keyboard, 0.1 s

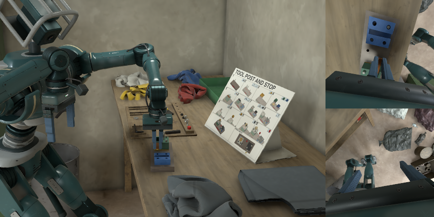R -290 460 1147, 0 100 0, -25 0 -97, 110. L -17 662 1496, 0 100 0, -100 0 -3, 11. Base. Camera 1519, 0 32 95, 100 0 0

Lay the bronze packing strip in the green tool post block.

L> w4 x11
